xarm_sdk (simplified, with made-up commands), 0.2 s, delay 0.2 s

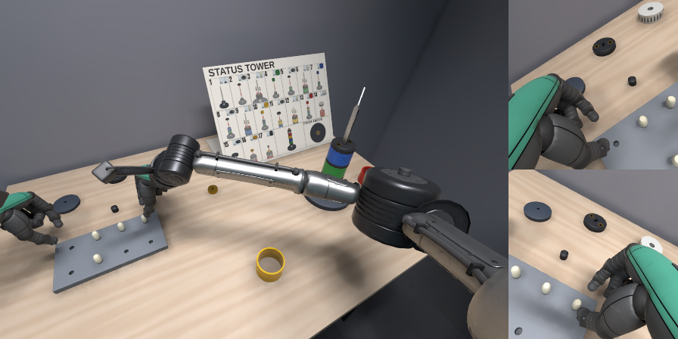R 556 95 824, -8 28 -95, 96 29 0, 13, tips 15 27 124, 15 66 125, 6 43 75, -10 40 66, -21 39 59. L 531 264 826, 1 -29 -96, -100 -2 0, 13, tips 15 -27 125, 15 -66 126, 6 -44 74, -10 -40 66, -21 -39 60. Base. Head -16 32. Camera 163 -25 1256, 70 -24 -67, -28 -96 5
right.set_servo_cartesian([556.3, 94.7, 824.2, 179.8, -17.3, 106.9])
right.set_gripper_position(112)
right.move_thumb(15.4, 27.1, 124.3)
right.move_index(15.4, 66.0, 125.4)
right.move_middle(6.2, 43.5, 74.7)
right.move_ring(-9.8, 39.8, 66.0)
right.move_little(-21.2, 38.7, 59.2)
left.set_servo_cartesian([531.3, 264.4, 826.0, -179.9, -16.7, -88.7])
left.set_gripper_position(115)
left.move_thumb(15.0, -27.1, 124.7)
left.move_index(15.5, -66.3, 125.6)
left.move_middle(5.9, -43.8, 74.4)
left.move_ring(-10.3, -40.4, 66.4)
left.move_little(-21.0, -39.0, 59.7)
base.move(0.0, 0.0, 0.0)
head.move(-16.4, 32.2)

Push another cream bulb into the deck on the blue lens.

right.set_servo_cartesian([555.2, 96.6, 818.5, 179.8, -17.3, 106.9])
right.set_gripper_position(114)
right.move_thumb(15.3, 27.6, 124.2)
right.move_index(15.3, 65.8, 125.4)
right.move_middle(6.1, 43.6, 75.1)
right.move_ring(-9.8, 39.7, 66.0)
right.move_little(-20.9, 38.7, 59.2)
left.set_servo_cartesian([530.8, 265.6, 825.6, -179.9, -16.7, -88.7])
left.set_gripper_position(116)
left.move_thumb(14.9, -27.0, 124.7)
left.move_index(15.2, -66.4, 125.6)
left.move_middle(5.8, -43.8, 74.6)
left.move_ring(-10.3, -40.5, 66.7)
left.move_little(-21.4, -38.3, 59.7)
base.move(0.0, 0.1, 0.0)
